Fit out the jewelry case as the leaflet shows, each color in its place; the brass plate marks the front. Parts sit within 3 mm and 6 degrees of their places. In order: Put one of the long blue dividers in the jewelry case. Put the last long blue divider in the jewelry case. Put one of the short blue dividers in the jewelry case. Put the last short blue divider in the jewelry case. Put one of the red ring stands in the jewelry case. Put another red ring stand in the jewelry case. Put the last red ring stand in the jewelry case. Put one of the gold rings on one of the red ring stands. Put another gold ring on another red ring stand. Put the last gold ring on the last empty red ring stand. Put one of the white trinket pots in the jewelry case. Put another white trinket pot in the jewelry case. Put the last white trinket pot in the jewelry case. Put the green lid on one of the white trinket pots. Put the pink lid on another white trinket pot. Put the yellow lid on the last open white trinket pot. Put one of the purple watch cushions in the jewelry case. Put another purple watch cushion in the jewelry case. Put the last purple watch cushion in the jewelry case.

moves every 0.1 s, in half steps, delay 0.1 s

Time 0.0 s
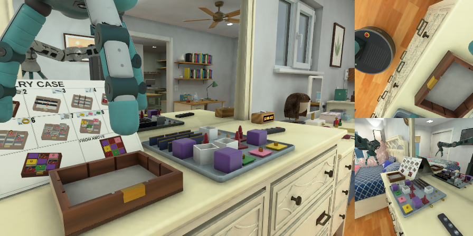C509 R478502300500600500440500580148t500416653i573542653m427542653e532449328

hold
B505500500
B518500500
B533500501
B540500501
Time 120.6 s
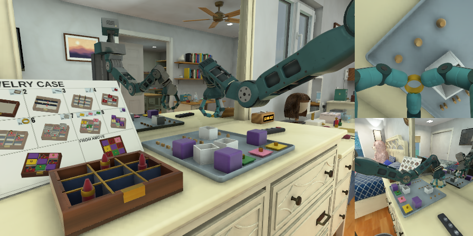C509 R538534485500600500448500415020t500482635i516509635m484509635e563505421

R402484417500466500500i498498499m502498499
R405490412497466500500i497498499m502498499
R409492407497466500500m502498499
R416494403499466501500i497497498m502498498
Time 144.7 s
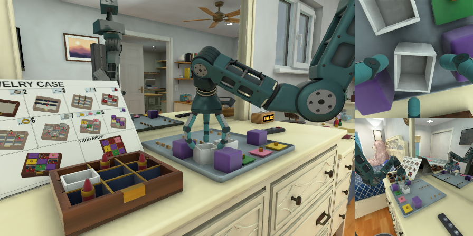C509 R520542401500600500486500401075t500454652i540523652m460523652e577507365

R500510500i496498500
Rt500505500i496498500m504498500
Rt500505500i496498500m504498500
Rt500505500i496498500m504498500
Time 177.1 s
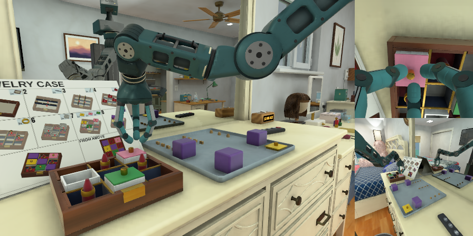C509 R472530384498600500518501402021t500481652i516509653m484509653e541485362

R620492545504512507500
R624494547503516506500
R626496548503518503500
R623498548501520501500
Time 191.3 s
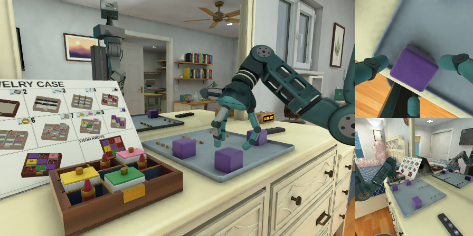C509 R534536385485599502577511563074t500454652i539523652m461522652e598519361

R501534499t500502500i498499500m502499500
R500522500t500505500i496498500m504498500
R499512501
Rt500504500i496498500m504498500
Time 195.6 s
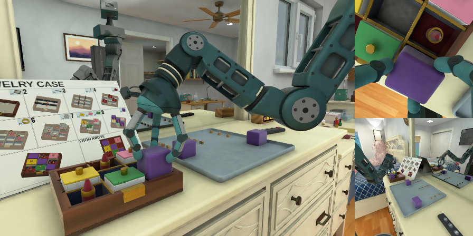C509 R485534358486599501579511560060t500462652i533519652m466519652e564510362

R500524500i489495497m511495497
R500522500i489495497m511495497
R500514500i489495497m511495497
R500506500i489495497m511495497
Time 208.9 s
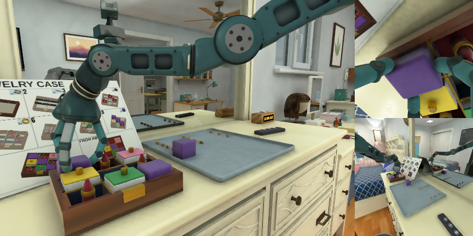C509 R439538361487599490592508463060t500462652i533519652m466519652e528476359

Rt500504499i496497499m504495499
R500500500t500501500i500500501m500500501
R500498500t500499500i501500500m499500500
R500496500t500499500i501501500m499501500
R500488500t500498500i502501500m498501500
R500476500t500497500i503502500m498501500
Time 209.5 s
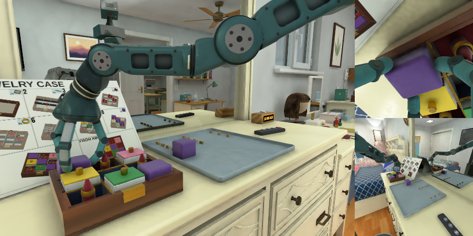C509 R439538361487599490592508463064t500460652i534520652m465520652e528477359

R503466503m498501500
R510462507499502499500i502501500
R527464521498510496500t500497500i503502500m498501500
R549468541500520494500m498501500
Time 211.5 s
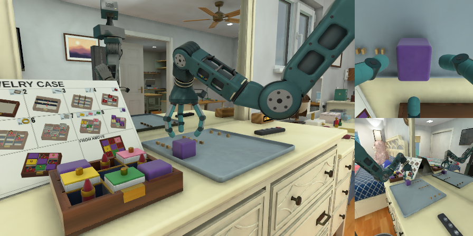C509 R503535413499600499514499401074t500455653i539523652m461522652e561507374

hold
hold
R500512500
R501524501501500499500
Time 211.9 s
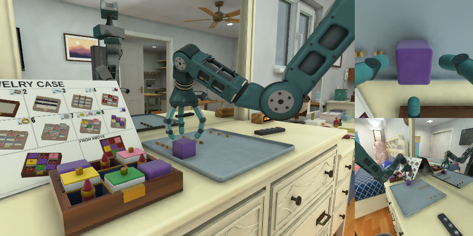C509 R503536413499600499514499401074t500455653i539523652m461522652e561507374

R503528500
R501522499t500503500i498499500m502499500
R500516500t500505500i496497500m504498500
R500510500t500506500
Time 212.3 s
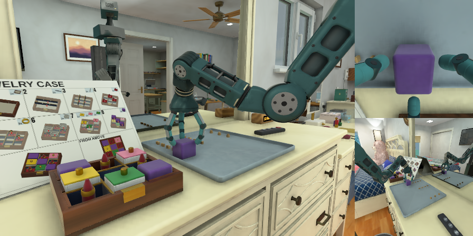C509 R504541413500600500514500401072t500456653i538522653m462522652e563508373

Rt500506500i496497500m504498500
Rt500506500i496497500m504498500
Rt500501500i499500500m504498500
Rt500503499i496498499
Rt500507498i492495498m507496498
Rt500511497i487493497m511494497
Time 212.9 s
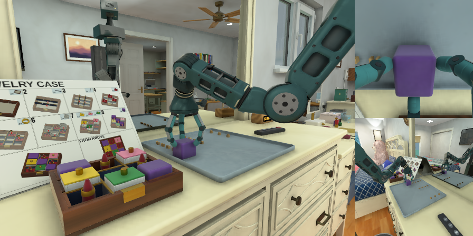C509 R504542413500600500514500401062t500462653i535520652m466520652e563508373

Ri488493497
hold
R500498500
R500490500
R499476499
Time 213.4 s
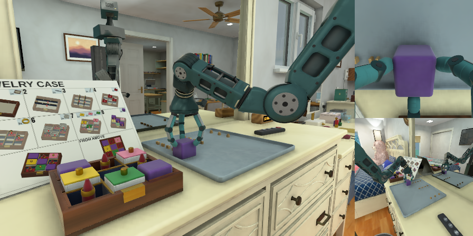C509 R504542413500600500514500401060t500462652i534520652m467519652e563508373

R496454496
R493434490
R478422474
R464420454500498500500
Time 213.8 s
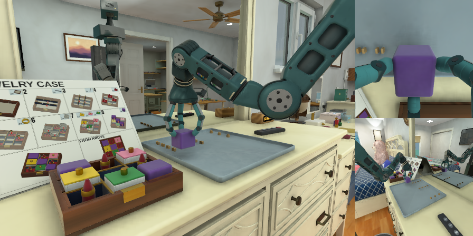C509 R503531412500600500514500401060t500462652i534520652m467519652e560506374

R445432431500496500500
R432450412
R421470400499498499500
R420484396499498499500
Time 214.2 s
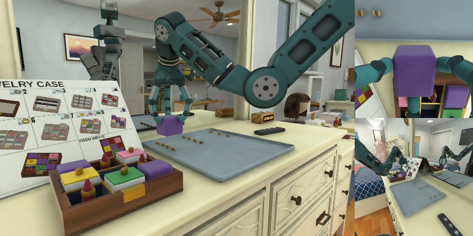C509 R491518396500600500515500401060t500462652i534520652m467519652e549499369

R420494396500498500500
R420500396
R423506401500502500500
R429512410
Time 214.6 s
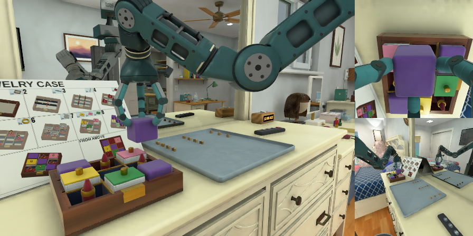C509 R474518374501600500516500401060t500462652i534520652m467519652e537489358

R443518426
R456522444500502503500
R475522468
R490520487
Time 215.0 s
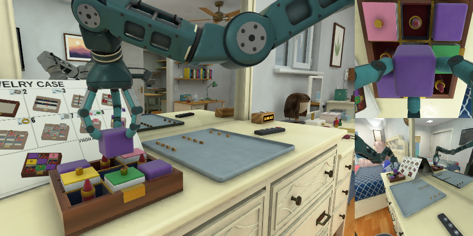C509 R463522360501600501515501401060t500462652i534520652m467519652e530478350

R497514497
hold
hold
hold
R500508500499500499500
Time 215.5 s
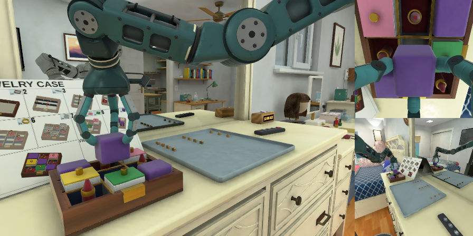C509 R462524359500600501515501401060t500462652i534520652m467519652e529477349

R500518500
R500526503i489492497
R500528503i489492497
R500526500i489492497
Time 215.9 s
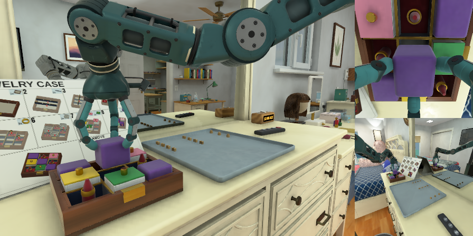C509 R462527359501600500515500401060t500462652i534520652m467519652e529477349

R500524500i489492497
R501524499i489492497
R500524500i489492497
R500524500i489492497
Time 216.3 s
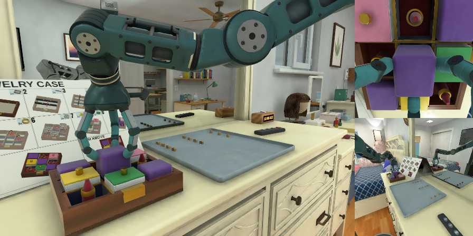C509 R462533359501600500515500401060t500462652i534520652m467519652e529477349

R500522500i489492497
R500516500i489492497
R500510500i489492497
Ri489492497
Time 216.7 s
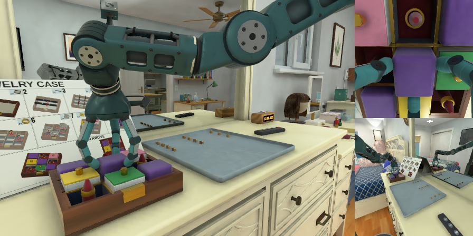C509 R462537359501600500515500401060t500462652i534520652m467519652e529477349

Ri489492497
Ri489492497
Ri489492497
Rt500507498i492494497m507496498
R500498500t500502499i497498499m503499499
Rt500499500i501500500m499500500
R500494500t500499500i501501500m499501500
R500492500t500498500i501501500m498501500
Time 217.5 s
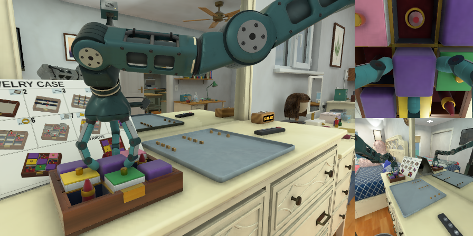C509 R462538359501600500515500401062t500461652i535520652m466519652e529477349

R500482500t500498500i502501500m498501500
R501470501t500497500i502501500m497501500
R506448508t500492500i507504500m493504500
R510430521t500487500i511506500m489507500
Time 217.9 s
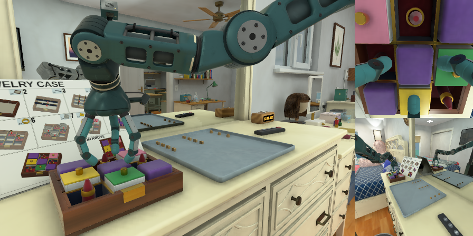C509 R462534359501600500515500401067t500459652i537521652m464521652e529478349

R522424543500496500500t500487500i511506500m489507500
R533430567
R546448591499494499500
R553464606499494499500
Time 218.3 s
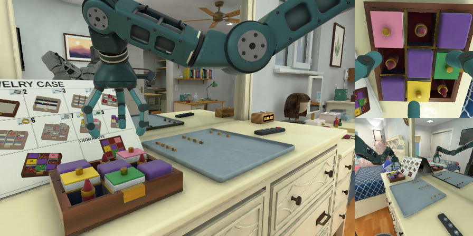C509 R466519367500600500516500401094t500444653i548528653m453527652e531481353

R559482615501494499500
R559490617501494499500
R558498616
R556504615500496500500
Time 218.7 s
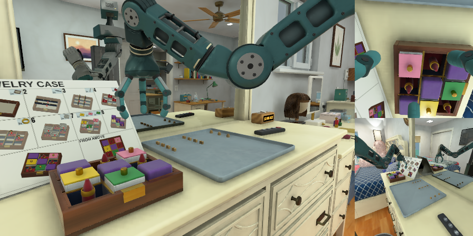C509 R477514390500600500521500402096t500444653i549528652m452528652e538489366

R555508608500496500500
R550512601
R543518582501498501500
R531520560501498501500
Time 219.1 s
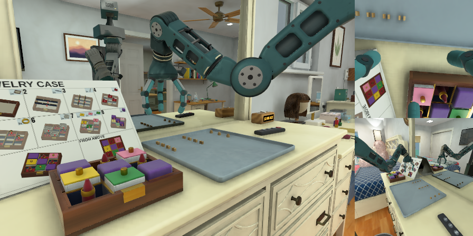C509 R489515413500600499523499403096t500444653i549528652m452528652e545493378

R518522536
R507518518
R503512506
hold
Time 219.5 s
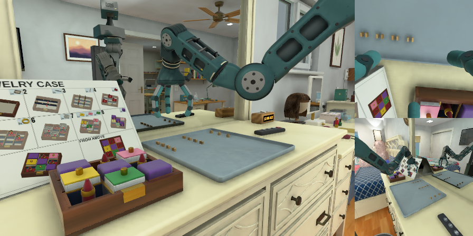C509 R493519422500600500524500403096t500444653i549528652m452528652e549496382

hold
hold
hold
hold
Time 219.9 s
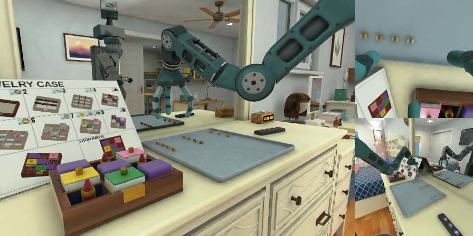C509 R493520423500600500524500403096t500444653i549528652m452528652e549496382

hold
hold
hold
hold
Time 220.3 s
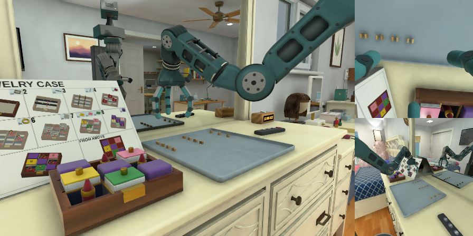C509 R493520422500600500524500403096t500444653i549528652m452528652e549496382

done
